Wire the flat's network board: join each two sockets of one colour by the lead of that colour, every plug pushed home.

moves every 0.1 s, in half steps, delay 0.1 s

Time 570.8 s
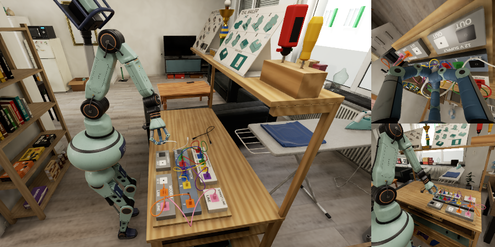C530 R473656448519585451580516558000t500488633i499500624m494510632e423524479

R499574494499504515500t500514490i494497497m514485485
R500560498501502512500
R502544500500500510500t500513492i498498500m510485488
R502530500t500509495i502501504m505487493
R500516500500500502500t500507496i504502505m503489494
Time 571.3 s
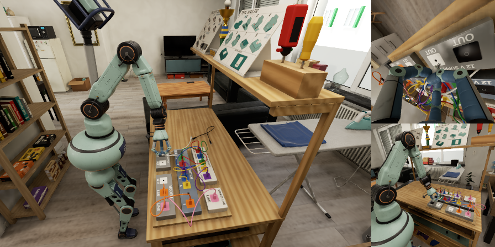C530 R473672447509586450579524556001t500489633i496499623m498511632e438535479

R500508500500500502500
R500502500
Rt500508495i503501504m504488493
hold
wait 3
R501488506504500501500
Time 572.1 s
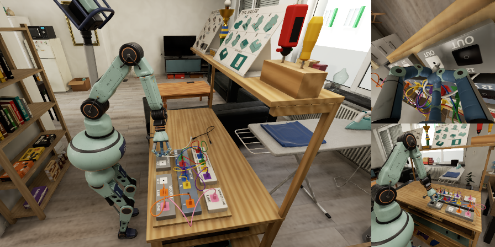C530 R473673447508587451579525556001t500489633i497499624m497511633e439535479

R501476514511502502500
R500470525515504503500
R500468537517506502500
R501472555521508503500
R502478571525508502500t500509494i502500503m505488492
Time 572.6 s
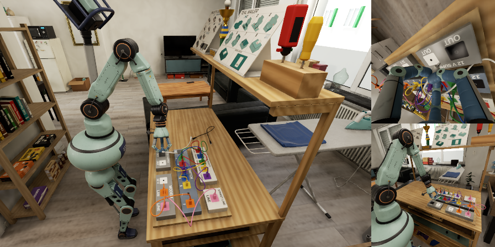C530 R473666454505592461580520556001t500489633i497499624m497511633e430529479

R502488580525508502500t500510494i501499502m507487491
R501496584523508503500t500512493i499499501m508486490
R499504584521508501500t500513491i498498499m510485487
R499508584521508501500t500514490i497497498m512484486
R499510584519508502500t500515489i496496497m513483484
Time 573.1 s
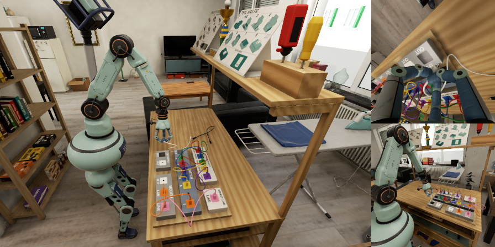C530 R473664477501598480584510553002t500490633i496499624m497511633e427527484

R499512584516508500500
R497514585516508500500t500516489i496496497m513482484
R495516585515508501500
R495518583512508499500
R497520583512508499500
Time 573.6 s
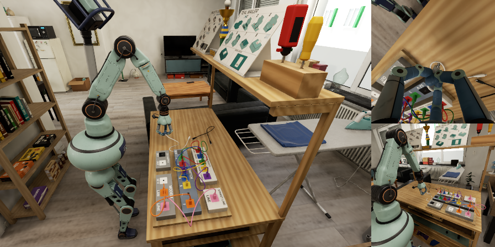C530 R472667500500600494588503547004t500492633i492495620m503512631e429530492

R497522583512508499500i499501502
R494524581510508500500
R494530579510506500500
R495536575508506500500
R497544566506506501500
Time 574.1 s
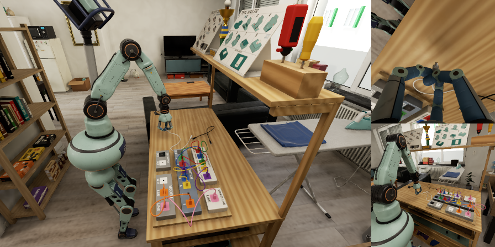C530 R470674522501600503591498541005t500492634i492493620m505512630e434535503

R498548552504504499500
R498548535504502499500
R497544523
R498534511t500513489i501503503m504483490
R499524504t500509493i505505507m500486495
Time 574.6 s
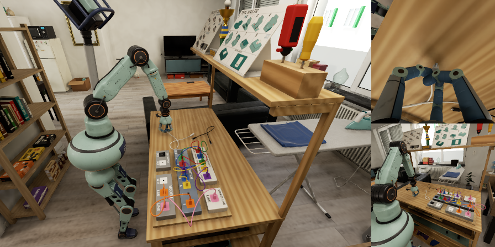C530 R470687533500600505592498539005t500492634i492493620m505512630e440545511

R500514502t500507494i507506508m497487496
R500506502
Ri506506507
hold
hold
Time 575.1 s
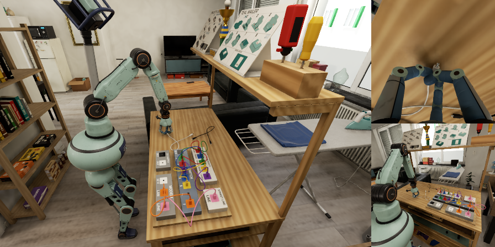C530 R470689534501600505592497539004t500491634i493495621m503512631e441546511

hold
R500502500
R500504500
R500506500
R500508500
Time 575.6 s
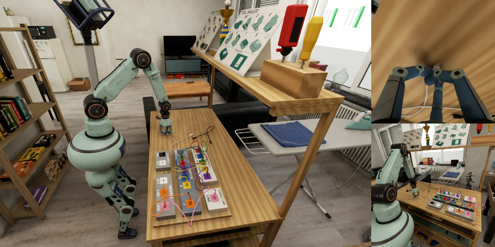C530 R470690534501600505592497539004t500491634i493495621m502512631e441546512

R500508500
R500508500
R500506500
R500506500
R500508500
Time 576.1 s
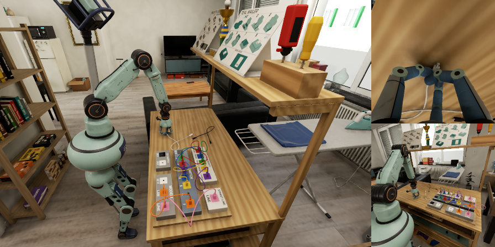C530 R470692534501600505592497539004t500491634i493495621m502512631e442548512

R500500500t500508494i505504506m501486495
Rt500509493i504503505m502485494
hold
hold
hold
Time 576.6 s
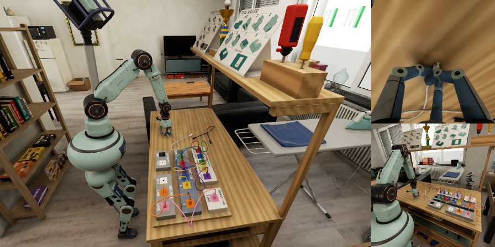C530 R469692534501600505592497539004t500491634i493495621m502512631e442548512

hold
Ri504503506m503487494
Rt500506494i507505507m501489495
R500500500t500499497i514509510m493493499
Rt500494499i520512511m486497501
Rt500493499i520512511m485498501
Rt500495499i515509508
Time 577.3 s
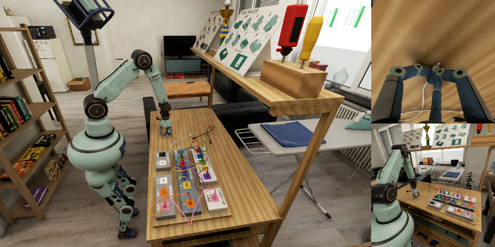C530 R470692534501600506592497539004t500486633i503501626m493511632e442548512

R500502498t500498500i512508507m494499501
Ri511507507m497498501
Rt500497500i513508506m496500500
Rt500494500i516509506m494502500
Ri511505503
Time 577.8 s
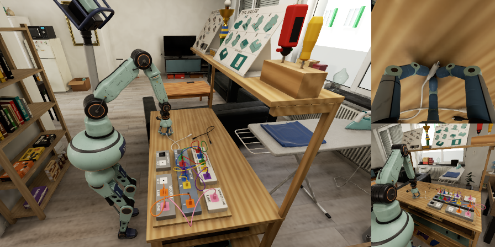C530 R470692534501600506592497539026t500480633i521513634m483510633e442548512

Ri501500499m497502500
R500498500t500497500m497502500
Rt500495500i499499498m496502500
R500496500t500497500i500500499m497502500
R500490500t500495500i503502500m495503500
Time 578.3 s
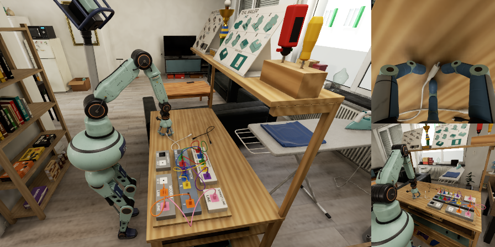C530 R470692534501600505592497539036t500474633i523513633m478513633e442547512

R500482500i503502500
R498472500
R498462500
R500460500
R500468500
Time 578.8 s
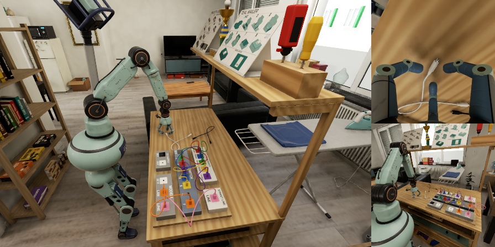C530 R469684534501600506592497539044t500470633i526515633m474515633e437541509

R500482500
R500492500
hold
hold
R502494500500496502500t500501500i497498500m503498500
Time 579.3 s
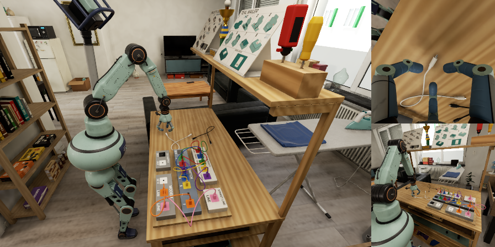C530 R469681534501600505592497539044t500470633i526515633m474515633e436540509

R501486498503488505500t500502500i495497500m505497500
R503480495508484508500t500504500
R504480493511480510500t500506500i496498500m504498500
R506480488515476511500t500501499i498499499m502499499
R505484486519476512500t500505497i493496496m507496496
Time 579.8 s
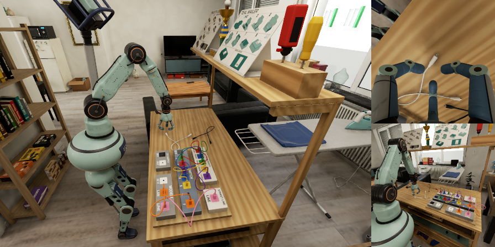C530 R470677533493599511586500551033t500475633i521512633m479512633e436538504

R507486484523476511500t500500499i497498498m503498498
R509488484527476508500t500506498i492495496m508495496
R508488482532478505500t500500501i499500501m501500501
R510490479536482504500t500500502i504502503m497502503
R509494477535486500500m495503503
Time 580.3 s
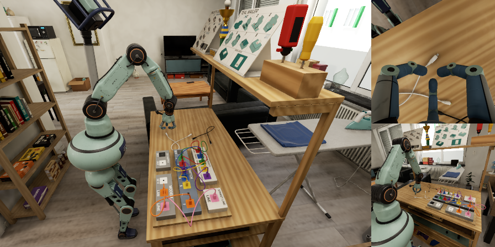C530 R472673528481593532574492567021t500478631i515509630m485509630e441539494

R510498479532488497500
R508502482528490496500
R507506484524494497500
R503512493516496498500
R500516500510496500500
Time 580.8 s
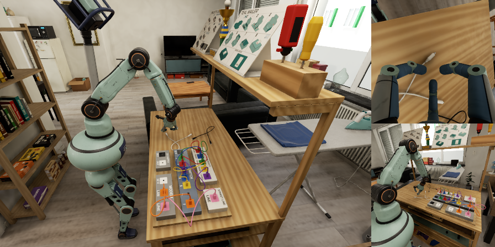C530 R474673524479582554567472568029t500477633i520511633m481511632e447544485

R499512504
R499508502
hold
hold
hold
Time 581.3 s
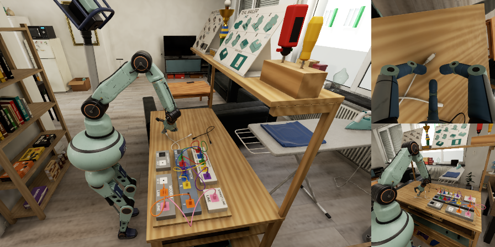C530 R473675525478580556566470569029t500477633i520511633m480511632e449546485

R494512512500498500500
R491524523500496500500
R486534530500494500500
R485540532500494500500
R486542530500496500500
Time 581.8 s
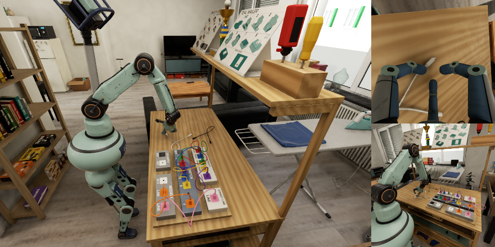C530 R470682531476580555563470571029t500477633i520511633m480511632e452551490

R487540526500498500500
R490532521
R495524514
R497512507
hold
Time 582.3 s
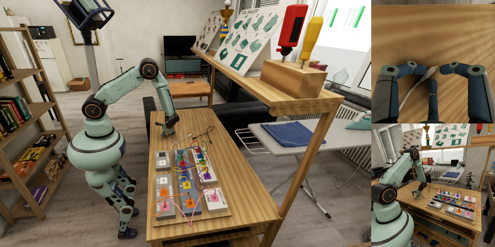C530 R468690535475580555563470572029t500477633i520511633m480511632e455557494

hold
hold
R500502500
R500506500
R500510500
R501512498
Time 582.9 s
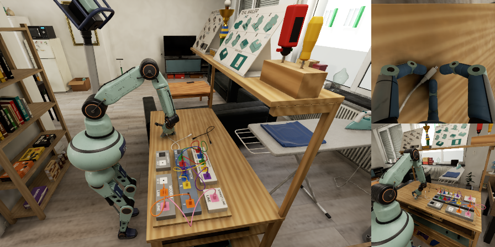C530 R468691535475580555563470572029t500478633i520511633m481511632e456557494

R500500500
hold
hold
hold
hold
Rt500499500
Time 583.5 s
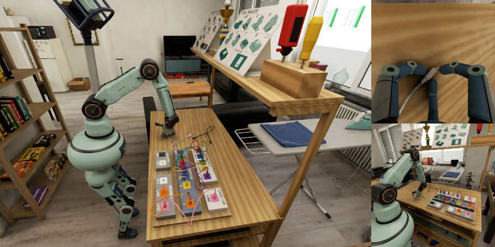C530 R468691535475580555563470572029t500478632i520511633m480511632e456557494

hold
R502504500
R502508500t500505500i495498500m504498500
hold
Ri495497500
Rt500503500i495497499m504497500
Rt500503501i495497500
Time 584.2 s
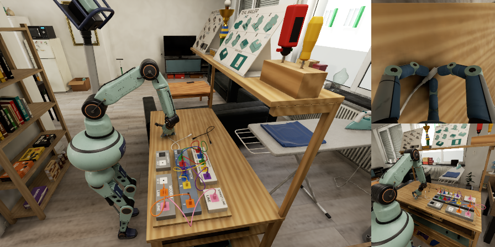C530 R468691535475580554563471572019t500483632i514508633m485510632e456558494

Rt500503501i496497500m504497501
Rt500504500i496497500m504497500
Rt500504500i495497500m504497500
Rt500499500i495498500m500499500
Rt500501499i498499499m502498498
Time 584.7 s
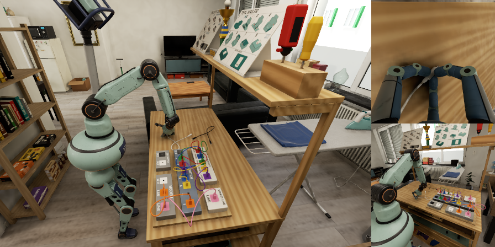C530 R468691535475580555563470572009t500486633i509505633m489507634e456558494

Rt500503497i496498496m505496495
Ri497498497m505497496
hold
R500498500t500504497m505495496
R500490500t500505497i498498500m505494495
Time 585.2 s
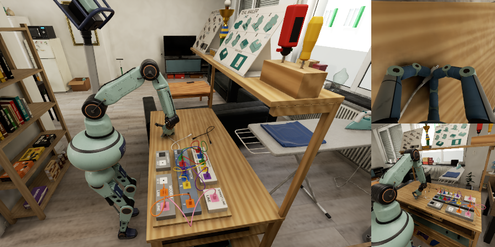C530 R468691535475580555563470572007t500486632i507504630m490508632e456558494

R498482500i499499500
R498476500t500504497i500500501m504495496
R500480500m504494496
R500486500
R500492500m503494496
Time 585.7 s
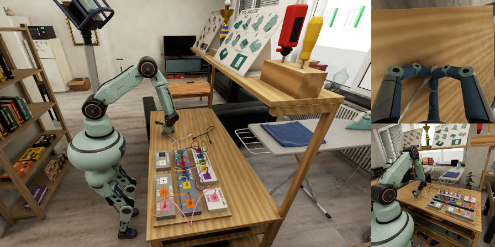C530 R468686535476580555563470572007t500486632i507504631m490508632e453554494

R500496500
hold
Rt500505497i501500501m503494496
hold
hold
R501482496501500498500
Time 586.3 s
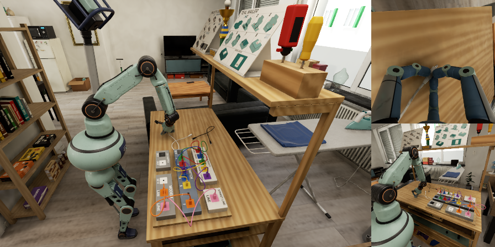C530 R468686535475580555563470572008t500486632i508504631m490508632e453553494

R504462491501502496500
R506442482500506492500
R509432475500510492500
R512424464498524500500
R514422456496540509500
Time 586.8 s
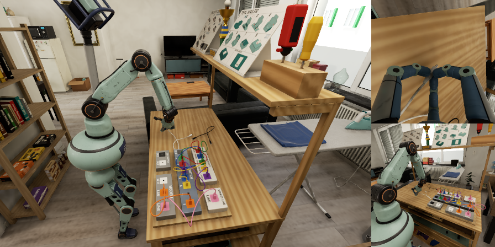C530 R470672531483581556566467567008t500486632i508504631m490508632e443540488

R514428447497550513500t500506496i500500501m504493496
R514438443496556517500m504492495
R515450441497558521500t500507495i499499500m505492494
R515460443499558523500m505491494
R514466443499558523500
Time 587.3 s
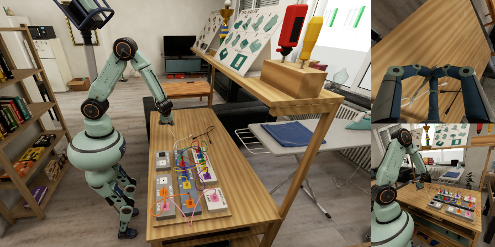C530 R475654514501581558596483522008t500486632i508504632m490508632e429528478

R512470444499556523500
R508476445502556524500
R508480445503556524500
R508482447503556524500
R504484448504556526500
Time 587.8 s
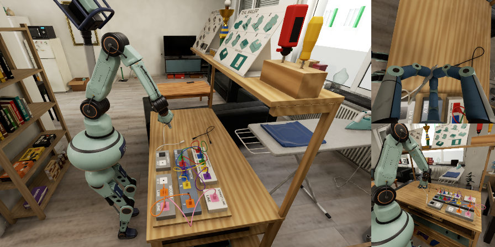C530 R478648501512582556597502475008t500486632i508504632m490507633e421523473

R502486448506556525500
R502488448507556523500
R502490446508556525500
R500492449508554525500
R498494449508554525500
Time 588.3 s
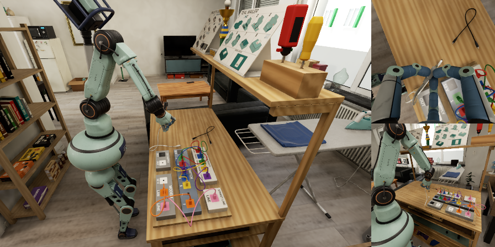C530 R479644486522582552567526431008t500486632i508504632m490507633e416521469

R496496449510556524500
R496496448512556524500
R496498449512554524500
R496498449512556524500
R495500450512556524500
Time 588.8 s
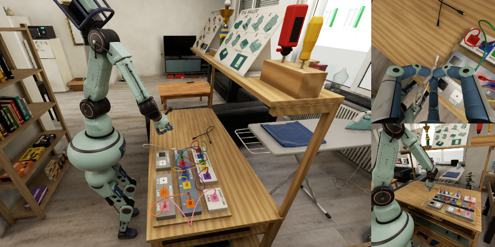C530 R479643472529583548517544412008t500486632i508504632m490507633e413520465

R494500448514554524500
R494502446513554522500
R494502446513556522500
R494502446515556521500
R496502446517556521500
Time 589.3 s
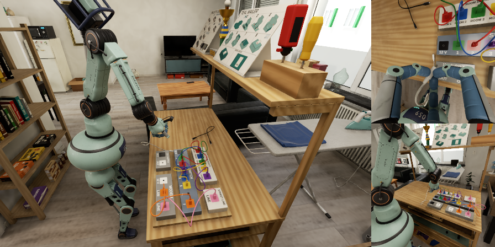C530 R477643457535584542462553425008t500486632i508504632m490508633e412521460

R497502443517556521500
R497502441517556519500
R494502440517556519500
R494504438517556519500
R495504435516556517500
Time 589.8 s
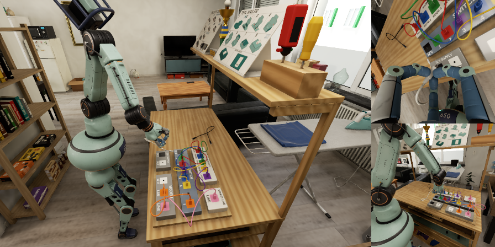C530 R476644441540584536422552465008t500486632i508504632m490508633e412522454

R496506431518556514500
R495508427518556514500
R496512419518556514500
R497520415518554514500
R497538418515542511500
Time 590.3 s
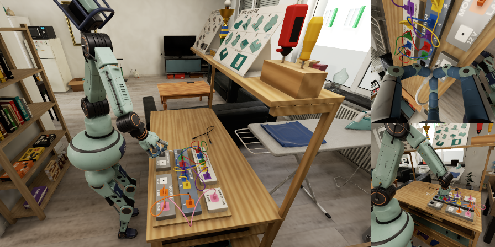C530 R475647417545585527411539524008t500486632i508504632m490508633e413526445

R501556432512526509500
R502570454510514508500
R502576475508506508500
R502568489508500506500
R501556496505500505500
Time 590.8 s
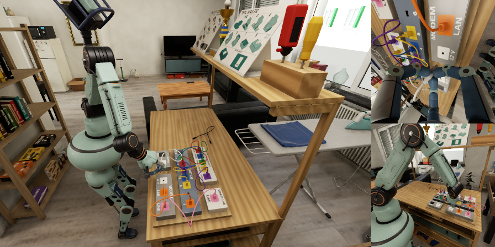C530 R475664407542586530413530539008t500486632i508504632m490507632e422539429

R500542498503500503500t500506496i500500501m504492495
R500528500503500503500t500505497m504493496
R500516500
R500506500t500505496
R500502500
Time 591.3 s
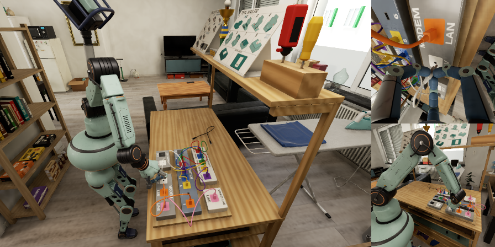C530 R475672406540586532412526540008t500486632i508504632m490507633e425544425

hold
hold
hold
hold
hold
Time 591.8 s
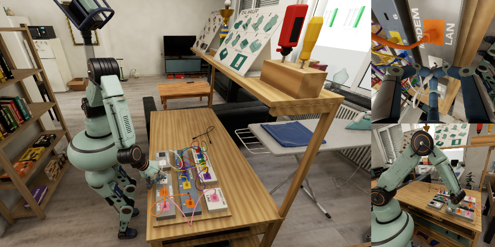C530 R475672406540586532412526540008t500486632i508504632m489507633e425544425

hold
R500484502500498502500t500506496i499499499m505493495
R503464505499496502500t500509494i494496496m509490492
R507446511497494505500t500510493i492495494m510489490
R506436517495492505500
R509424521494490508500t500511492i495497497m510489489
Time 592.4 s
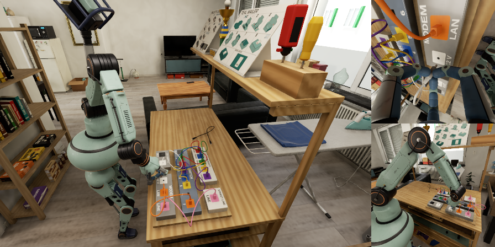C530 R476664408537587532410524536006t500486633i506503630m489507633e422537432

R510418524494488508500i497498500
R513416528494484508500i499499501
R514418532492482510500
R514420534490482511500t500513490i498499501m512487487
R514420536490482509500t500512490i499499501
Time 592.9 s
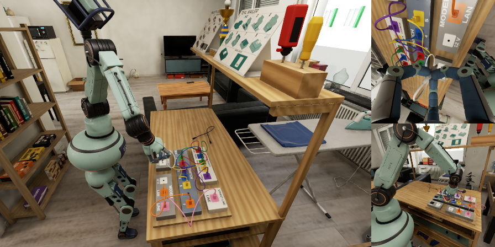C530 R478642415526592529404520522005t500486633i505502629m489507633e416526447

R515422540492480508500t500512491i500500503m511488488
R516424541492478508500
R514424544490478509500t500512490i501500503
R513426546489480507500t500513489i498499501m513486486
R512430553489480507500t500512490i498499500m511487487
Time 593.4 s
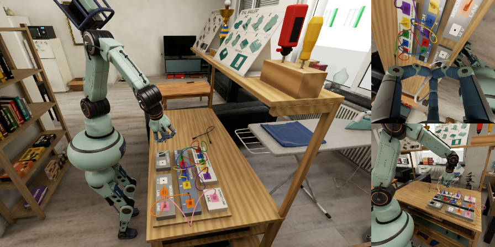C530 R482618427513597522401513500007t500486633i507503632m489507633e410520460

R511432557491478506500
R512434559491476504500
R512438561491478504500t500513490i497498499
R511442563493478504500t500512490i498499499
R510444568493478504500
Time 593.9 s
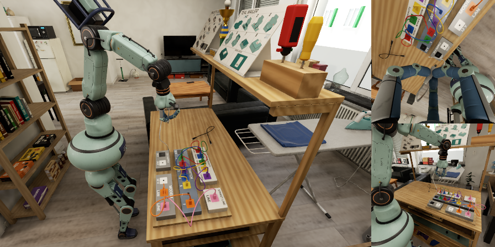C530 R485602442505599515402508481007t500486633i507503632m489507633e405517469

R508446570493478504500i498499500
R509448572492478502500
R509450572492480502500
R509450572492480502500
R509450572494480501500
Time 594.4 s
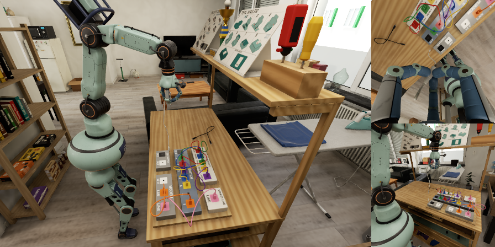C530 R487588461501600507408504461007t500486632i507503632m489507633e401515475

R509450572494480501500
R509450572492482500500
R507452574494484499500t499513490m512486486
R507454576494486499500t499514488i496498498m514485484
R509456574494486499500t499515487i494497497m515484482
